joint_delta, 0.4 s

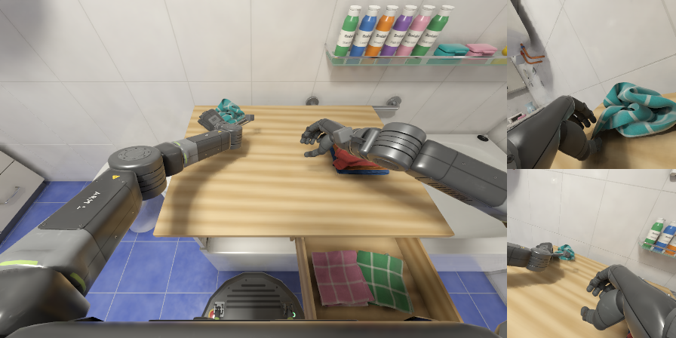R joints 58 64 -59 128 44 -51 71, 468 -155 978, 19 45 -87, 97 6 24, 28, tips 15 26 124, 21 68 125, 4 69 125, -13 69 122, -27 71 110. L joints 72 7 -95 46 1 -72 118, 733 168 846, 57 24 -79, -55 -60 -58, 28, tips 15 -26 124, 21 -68 125, 4 -68 125, -13 -69 122, -28 -71 109. Torso joints 283. Base. Head 0 50. Camera 93 -2 1366, 61 0 -80, 0 -100 0

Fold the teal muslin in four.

R500499500499500500499500t500500500i500500500m500500500r500500500l500500500 L497491514452503536516501t500500500i500500500m500500500r500500500l500500500 B500500500
